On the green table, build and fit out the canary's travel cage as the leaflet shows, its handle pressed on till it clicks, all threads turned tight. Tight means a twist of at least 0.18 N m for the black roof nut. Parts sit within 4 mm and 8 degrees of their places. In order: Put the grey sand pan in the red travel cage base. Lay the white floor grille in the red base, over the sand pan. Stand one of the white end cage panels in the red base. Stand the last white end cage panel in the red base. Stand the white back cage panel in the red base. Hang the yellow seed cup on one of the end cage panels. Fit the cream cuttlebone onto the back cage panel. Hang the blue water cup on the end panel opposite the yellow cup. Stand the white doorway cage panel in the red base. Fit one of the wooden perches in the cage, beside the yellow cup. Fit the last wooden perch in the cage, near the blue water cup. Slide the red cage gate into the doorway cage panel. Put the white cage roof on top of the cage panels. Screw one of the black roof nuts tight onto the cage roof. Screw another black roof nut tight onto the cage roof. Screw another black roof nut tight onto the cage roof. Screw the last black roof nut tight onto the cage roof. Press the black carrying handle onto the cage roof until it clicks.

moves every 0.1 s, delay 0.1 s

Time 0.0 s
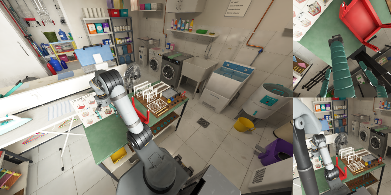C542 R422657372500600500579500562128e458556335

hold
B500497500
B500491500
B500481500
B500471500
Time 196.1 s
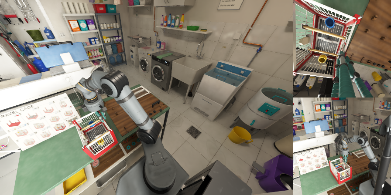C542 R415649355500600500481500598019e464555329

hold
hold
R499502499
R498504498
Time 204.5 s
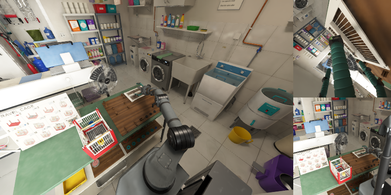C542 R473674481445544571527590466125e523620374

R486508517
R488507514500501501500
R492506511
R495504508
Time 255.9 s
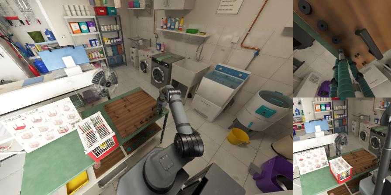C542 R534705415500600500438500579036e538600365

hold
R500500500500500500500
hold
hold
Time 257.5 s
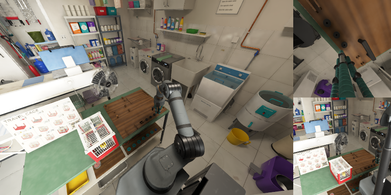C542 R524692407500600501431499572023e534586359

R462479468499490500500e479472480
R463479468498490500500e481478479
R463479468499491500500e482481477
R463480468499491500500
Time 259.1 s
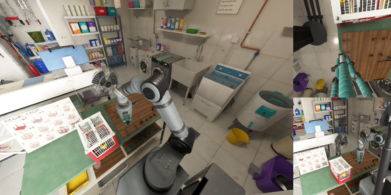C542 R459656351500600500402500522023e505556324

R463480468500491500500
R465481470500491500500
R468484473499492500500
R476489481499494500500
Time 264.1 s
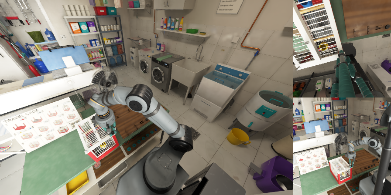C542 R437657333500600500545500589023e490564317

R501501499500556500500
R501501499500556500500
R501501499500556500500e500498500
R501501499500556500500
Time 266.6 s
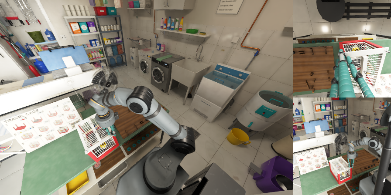C542 R437658333500600500489500401031e490565316

R500500500500444500500
R500500500500444500500
R500500500500444500500e498498502
R500500500500445500500
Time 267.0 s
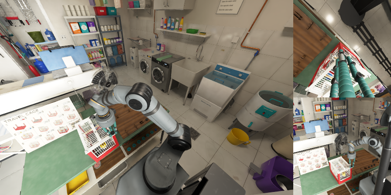C542 R437658333500600500567500425031e490562317

R500500500500445500500
R500500500500444500500
R500500500500444500500
R500500500500445500500
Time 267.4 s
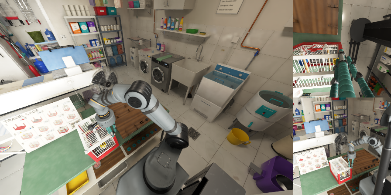C542 R437658333500600500600500500031e489560318

R500500500500444499500e498499501
R500500500500444499500
R500500500500444500500
R500500500500445500500
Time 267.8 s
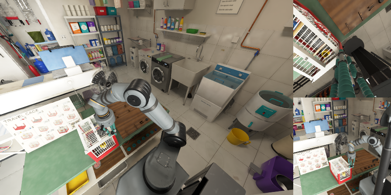C542 R437658333500600500567500574031e488559319

R500500500500445500500
R500500500500445500500
R500500500500444500500
R500500500500444499500e498501500
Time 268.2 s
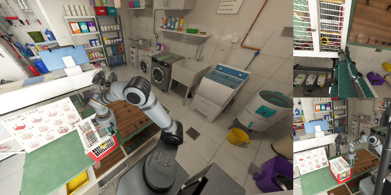C542 R437658333499600500490500600031e488556319

R500500500500444499500
R501500500500445500500
R500500500500444500500
R499500501500445500500
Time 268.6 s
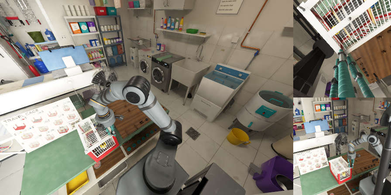C542 R437658333500600500419500559031e488556320

R500500500500445500500
R500500499500444500500
R500500500500444500500
R500500501500444499500
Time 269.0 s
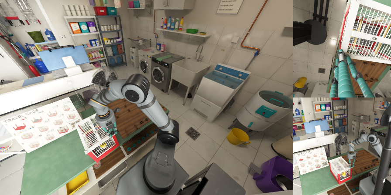C542 R437658333499600500402499480031e487554320

R500500500500448500500e499501500
R500500500500468500500
R501500499501489500500
R500500500
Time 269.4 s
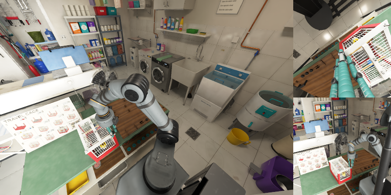C542 R437658333500600500431500428031e486554320

hold
R500500500500500500469
R500500500
hold
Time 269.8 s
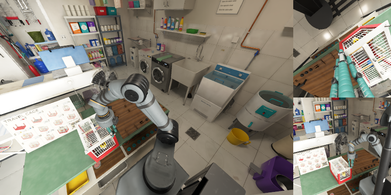C542 R437658333500600500431500427028e486554320

hold
hold
hold
R501500499500504500500
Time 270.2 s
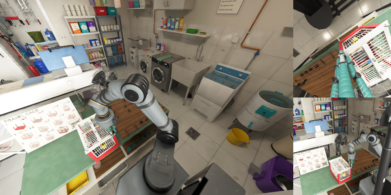C542 R437658333500600500431500427023e486554320

R501500499500524500500
R501500499499544500500
R501500499500554500500
R501500499500556500500
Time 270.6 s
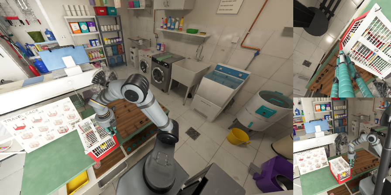C542 R437658333500600500407500463023e487554320

R501500499500557500500e502503499
R501500499500557500500
R501500499500557501500
R501500499500556500500
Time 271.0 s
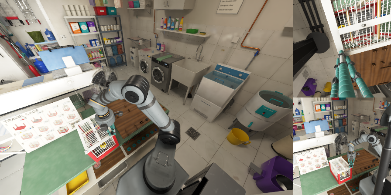C542 R437658333500600500411500545023e487555320

R501500499500556500500e503506498
R501500499500556500500
R501499499500556500500
R500499499500556500500
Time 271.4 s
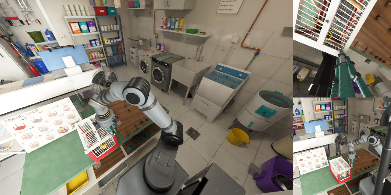C542 R437658333500600500474500597023e487557320

R500499499500556500500
R500499499500555500500
R500499499501555500500
R500499499501556500500e502504497
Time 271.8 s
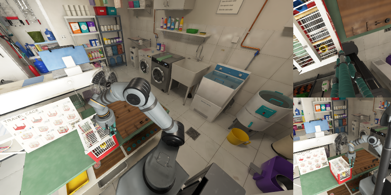C542 R437658333500600500555500584023e488558319

R500499499500556500500
R500499499500555500500
R500499500500556500500
R500499500501556500500e503506496
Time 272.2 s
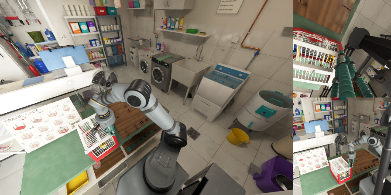C542 R437658333500600500599500516023e489559319

R500499500501555500500
R500499500500556500500
R500499500500556500500
R500499500501555500500
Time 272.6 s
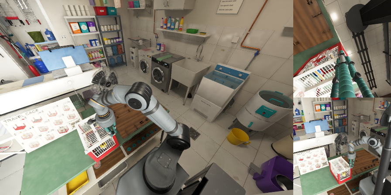C542 R437658333500600500577500437023e489561318

R501499500500556500500
R501499500500556500500e502506497
R501499500500556500500
R501499500500552500500
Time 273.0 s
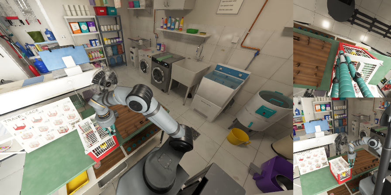C542 R437658333500600500505500400023e490563317

R501499500500532499500
R501499500500511500500
R501499499500502500500
hold
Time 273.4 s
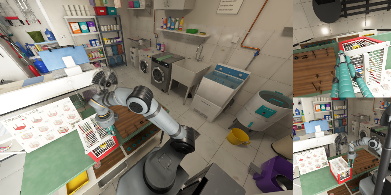C542 R437658333499600500466500406023e491565316

hold
R501499500500500499510
R501499500500500499508
hold
hold
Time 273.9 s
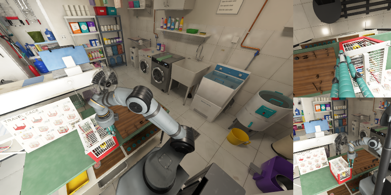C542 R437658333500600500466500406028e490565316

R500500500500496500500
R500500500500476500500
R500500499500456500500e500498500
R500500500500446500500
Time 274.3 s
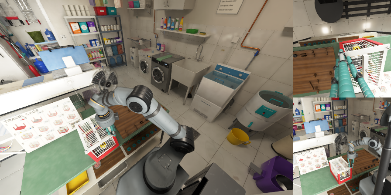C542 R437658333500600500480500402031e490564316

R500500500500444500500
R500500500500444500500
R500500500500445500500
R500500500500445500500
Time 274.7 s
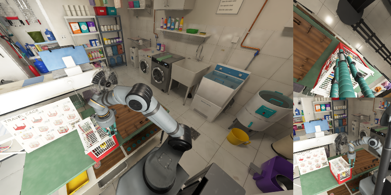C542 R437658333500600500559500419031e490562317

R500500500500444500500e498497502
R500500500500444499500
R500500500500445500500
R500500500499445500500
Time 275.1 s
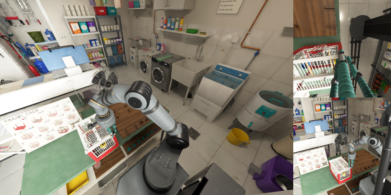C542 R437658333500600500599500489031e489560318

R500500500500445499500e498498501
R500500500500444500500
R500500500500444500500
R500500500500444500500
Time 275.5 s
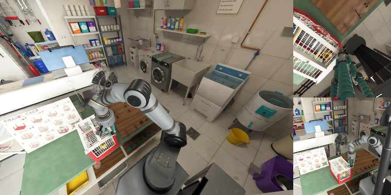C542 R437658333500600500575500567031e489559319

R500500500500445499500
R500500500500445499500e498498501
R500500500500444500500
R500500500500444500500
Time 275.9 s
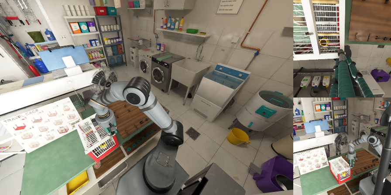C542 R437658333500600500501500600031e488557319

R500500500500445499500
R500500501500445499500
R500500500500444500500e500500500
R500500500500444500500
